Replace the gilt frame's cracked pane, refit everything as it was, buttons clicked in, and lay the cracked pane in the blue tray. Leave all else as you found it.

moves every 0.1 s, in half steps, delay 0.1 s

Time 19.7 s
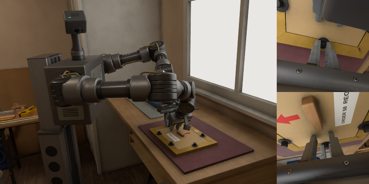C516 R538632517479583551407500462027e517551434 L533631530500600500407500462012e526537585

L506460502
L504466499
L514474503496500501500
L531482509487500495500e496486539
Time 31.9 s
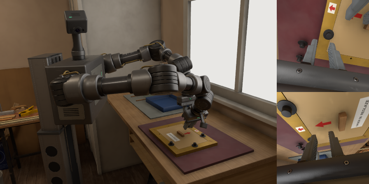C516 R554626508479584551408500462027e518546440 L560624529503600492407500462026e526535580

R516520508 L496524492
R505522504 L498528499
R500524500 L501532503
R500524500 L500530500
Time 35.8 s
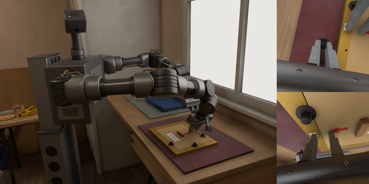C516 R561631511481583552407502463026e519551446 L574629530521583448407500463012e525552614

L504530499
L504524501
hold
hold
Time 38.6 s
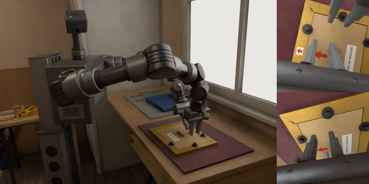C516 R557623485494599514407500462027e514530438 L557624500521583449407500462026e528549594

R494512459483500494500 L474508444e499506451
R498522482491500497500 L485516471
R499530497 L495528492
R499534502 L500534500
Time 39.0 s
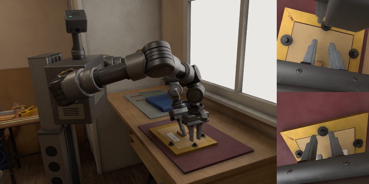C516 R555626475500600500407500462027e514527437 L551627487521584449407500462026e528550581

R502532501 L502534501
R500522500 L501528498
R498510499 L499524497
L499528497
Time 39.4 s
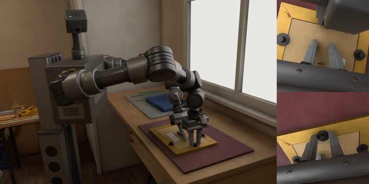C516 R555632475500600500407500462027e515532438 L551631487521583449407500462026e528555581

L499534497
L501534496503500503500
R505504498
hold
hold
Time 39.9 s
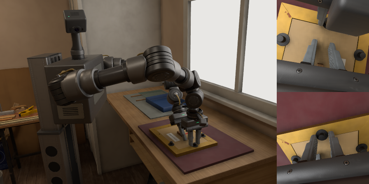C516 R555631475500600499407500462027e515532438 L551631487522583448408500462026e528556581

hold
hold
R508504496
R508506495
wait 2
R505504498
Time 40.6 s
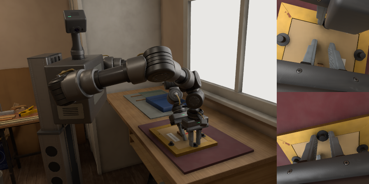C516 R555632475500600499407500462027e515532438 L551631487522583448408500462026e528556581

hold
R505504498502500501474
hold
hold
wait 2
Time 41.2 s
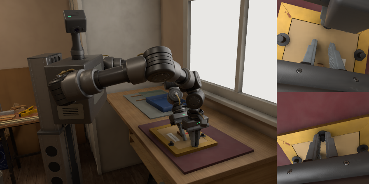C516 R555632475500600500407500462013e515532437 L551631487522583448408500462026e528556581

R505500498
R505492498
R505480498
R505466498
R505466498
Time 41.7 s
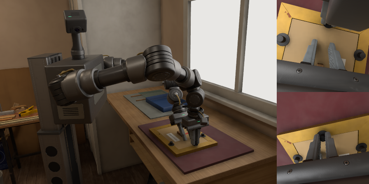C516 R555629475501600500407501462012e515531437 L551631487521583448408500462026e528556581

R505470498
R514476507506504500500
R528486521515512499500
R543500533522520499500
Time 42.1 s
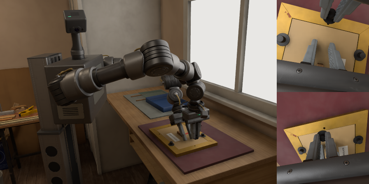C516 R557622476501600503407502464012e513527437 L551631487522583448408500462026e528556581

R553510543528524500500
R557512549532526501500
R557514549532526501500
R557514547531526503500
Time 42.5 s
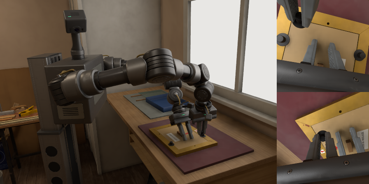C516 R566623486503598522402507482012e515534436 L551631487522583448408500462026e528556581

R557512549533526504500
R559512549535524504500
R557512549534524506500
R552518545530522507500
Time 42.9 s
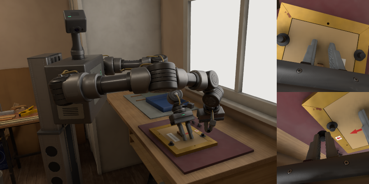C516 R577624496506590543400506502012e518544438 L551631487522583448408500462026e528556581

R545528535525518507500
R530534524518512504500
R517536511
R508534501 L499534497
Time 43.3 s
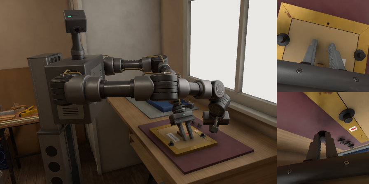C516 R584629504508583556401501513012e519555444 L551631487522583448408500462026e528556581

R505530498
R503520497
R503512497
hold
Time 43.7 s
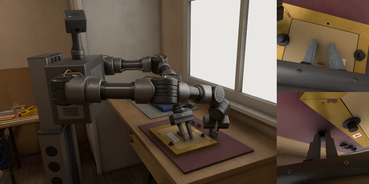C516 R584634504508583556401501513012e519559445 L551631487522583448408500462026e528556581

hold
R503504499501500503514
hold
R505504498500500500500
hold
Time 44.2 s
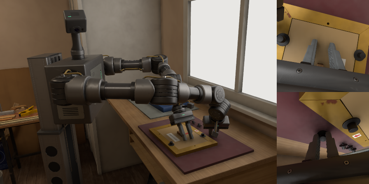C516 R584634504508582556401500513015e519559446 L551631487522583448408500462026e528556581

hold
R502496494 L501528498
R502484488 L499518497
R497464480 L499504497
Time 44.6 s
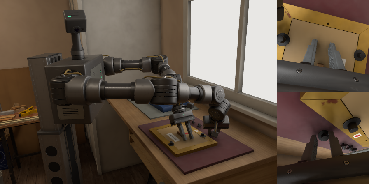C516 R584633503508583556401501513026e519558445 L551631487522583448408500462026e528556581

R489448472498498499500e492450459 L499486497
R467450467490492498500e488438451 L494474498
R440470467481486495500e483446447 L486468503e500474506
R419490470474482495500 L459482513e500480511
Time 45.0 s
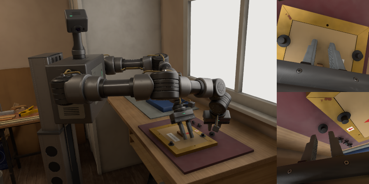C516 R582625498508584554401502511026e518549437 L551629486521584449408500462026e528553581

R415498471470478493500 L433490520e501486522
R409504469470476495500 L412500525e501496520
R409504469470476495500 L409500526e501496515
R409502469471476498500 L426500522e500498511
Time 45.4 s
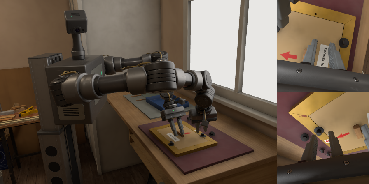C516 R565623492505593537400507496026e514540428 L539626490521584449408500462026e528550584

R409502469470476500500 L455502513e500500506
R411502470470476500500 L481504506
R411502470470476500500 L493508502
R417500472473478503500 L497512501
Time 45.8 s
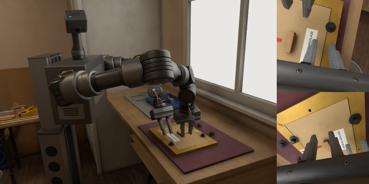C516 R546624485503598517403507477026e511531426 L528626493521584449408500462026e528550586

R426502475477480504500 L500520500
R450510484484486503500 L500524500
R475522493491492501500 L501526498
R492530499e508512514 L501524498
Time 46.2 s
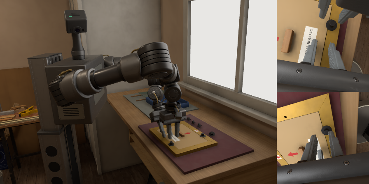C516 R531624480501600502407501463026e511527427 L527630493521584449408500462026e528553586

R500532500499500502500 L501522498
R502530501 L501530496
R503526499 L503534497
R503518497 L503536497
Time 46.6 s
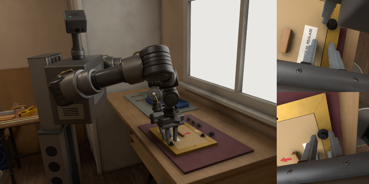C516 R530629480500600500407500462026e512530429 L527631493521583448408499462025e528555586

hold
hold
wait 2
R505504498500500500474
hold
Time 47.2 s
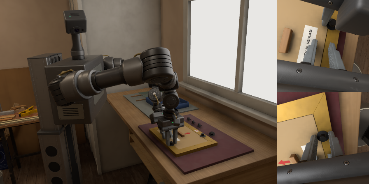C516 R529632480500600500407500462026e513532429 L527631493520582447408498462026e528556587

hold
R503502497
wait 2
R505500498
R505494498
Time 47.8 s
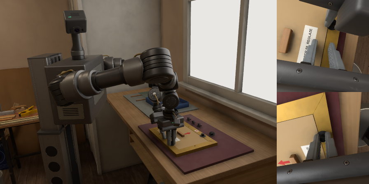C516 R529632480500600500407500462012e513532429 L528631493520583447408498462026e528556587

R505484498
R505470498
R503464497
R505468498
